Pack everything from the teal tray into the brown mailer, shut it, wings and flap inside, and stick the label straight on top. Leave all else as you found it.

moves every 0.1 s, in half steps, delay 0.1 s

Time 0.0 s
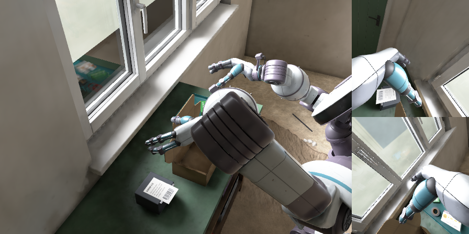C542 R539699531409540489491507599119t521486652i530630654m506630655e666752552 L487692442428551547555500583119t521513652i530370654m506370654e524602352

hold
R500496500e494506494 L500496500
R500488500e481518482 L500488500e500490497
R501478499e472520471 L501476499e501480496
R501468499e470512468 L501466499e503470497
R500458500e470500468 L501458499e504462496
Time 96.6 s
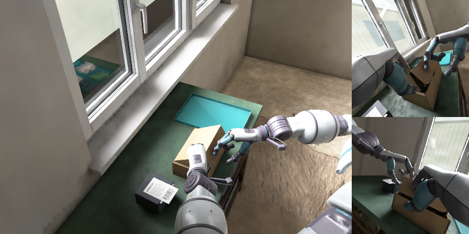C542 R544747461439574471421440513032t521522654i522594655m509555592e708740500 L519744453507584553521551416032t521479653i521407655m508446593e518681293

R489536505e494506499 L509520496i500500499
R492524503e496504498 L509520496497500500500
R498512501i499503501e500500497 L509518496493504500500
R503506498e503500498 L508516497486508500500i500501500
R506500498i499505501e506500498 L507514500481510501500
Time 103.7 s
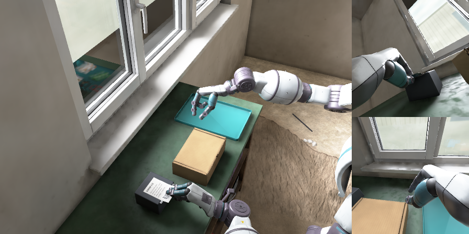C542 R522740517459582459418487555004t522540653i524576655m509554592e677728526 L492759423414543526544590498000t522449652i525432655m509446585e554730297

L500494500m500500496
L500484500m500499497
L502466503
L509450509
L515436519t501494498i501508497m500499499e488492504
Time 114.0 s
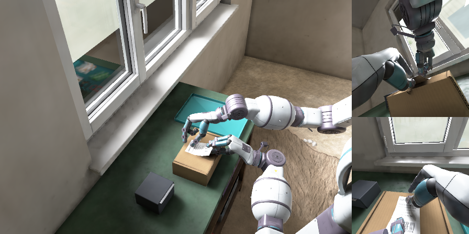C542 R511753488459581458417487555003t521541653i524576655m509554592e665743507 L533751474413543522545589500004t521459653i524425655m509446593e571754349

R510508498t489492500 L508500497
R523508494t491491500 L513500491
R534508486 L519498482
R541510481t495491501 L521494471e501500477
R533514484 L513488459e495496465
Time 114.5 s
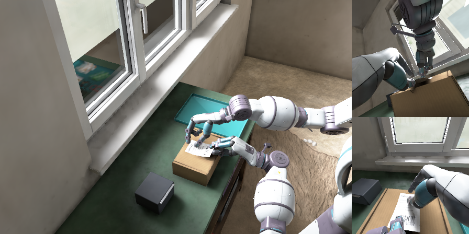C542 R515752486459581459418486555004t516540653i524576655m509554592e669743507 L537750471413544523545589500004t521459653i524425655m509446593e573754347

R520518491t498492501 L500482448e491492452
R509520496t498491502 L491480442e488488445
R503522498t499490502 L486478439e486486442
L481476438e485482440
R502516496t499489502 L476474441e481480442
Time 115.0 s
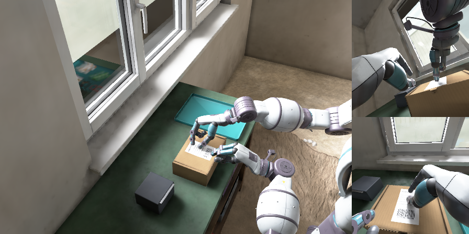C542 R519753485459581459417486555001t519543652i524576655m509554592e674744506 L536745456413544523545589500004t521459653i524425655m509446593e570752333

R510510490t498488502 L471474442e480478443
R521506485 L473474441e480476443
R533504481t497489502 L475472444e481474445
R539504480 L479474449e484474450
R531510485 L482482461e488478462
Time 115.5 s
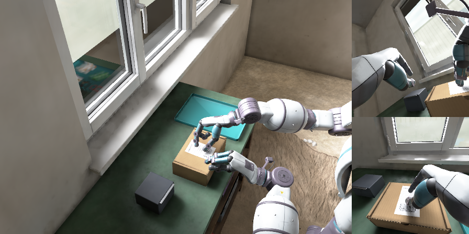C542 R524753481459582459417486555008t521537654i524576655m509554592e677744505 L529737441413544523545589500004t521459653i524425655m509446593e564745317

R519514492t498496501 L490488475
R509518496t498497501 L495496489
R504520499t497496501
Rt496496501
R499518498
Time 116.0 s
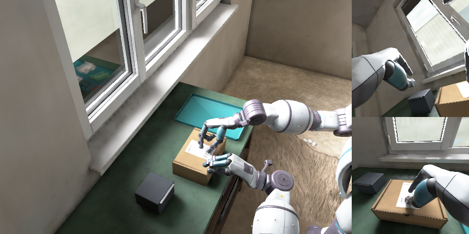C542 R528753480459581459417486555005t523540654i524576655m509554592e682744504 L527735436413544523545589500004t521459653i524425655m509446593e562742311

Rt494495501
hold
Rt493495501
hold
Rt492492500i499502500 L497500500t500502500i500498500
R497508500t492488500i499506500 L497498495t500506500i499494500
R500494503t492482500i499509500 L499496491t500509500i499491500
R508472514t493478500i499511500 L500490486t500511500i498489500
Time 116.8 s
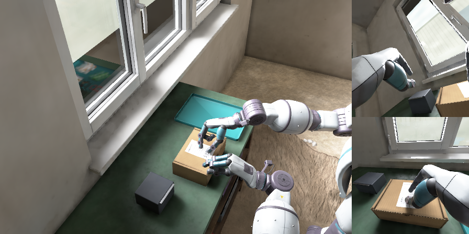C542 R528753480460581458417487555008t522538653i523579655m509554592e682744505 L527734435413544522545589500009t521463653i524421655m509446593e562742311

R519454528t496477499i499511500e511474536 L501486480t500511500i498489500
R533444548t503492500i499509500 L503488481t500510500i499491500
R545446564t505502500 L503492483i499494500
R551448576t504507500 L501494487
R553450580 L500494490
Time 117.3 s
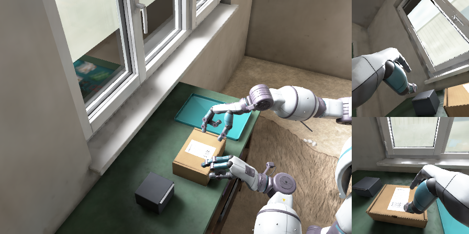C542 R536740491459582459417486555034t520519653i522593655m509554592e688736514 L527731431413544523545589500030t521477653i522407655m509446593e561739306

R554452577t501503500 L500494490
R549456570 L503496490
R538468554 L501498492
R524480534
R510490518 L499500498
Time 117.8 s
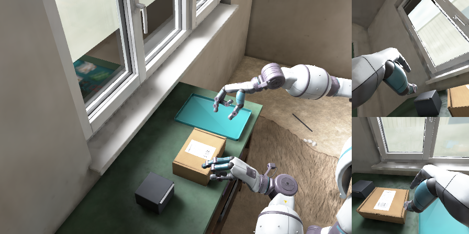C542 R548730508460582459417487555030t521523653i522593655m509554592e703720528 L528730428413544523545589500030t521477653i522407655m509446593e561738303

R503498508
L500500500
hold
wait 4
L502500499
hold
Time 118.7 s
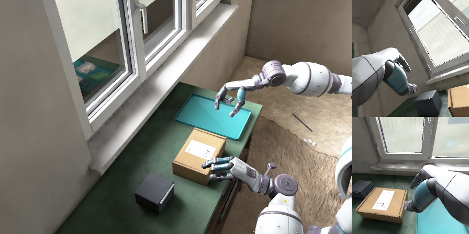C542 R550728511460582459417487554030t521523653i522593655m509554592e705717529 L527730428413544522545589500030t521477653i522407655m509446593e562738303

hold
hold
hold
hold
hold
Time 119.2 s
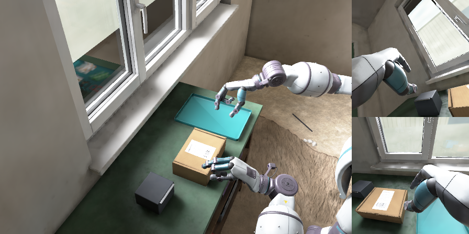C542 R550728511460582459417487554030t521523653i522593655m509554592e705717529 L528730428413544522545589500030t521477653i522407655m509446593e562738303

hold
hold
hold
hold
hold
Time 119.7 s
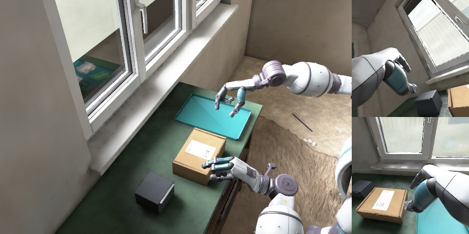C542 R550728511460582459417487554030t521523653i522593655m509554592e705717529 L528730428413544522545589500030t521477653i522407655m509446593e562738303

done
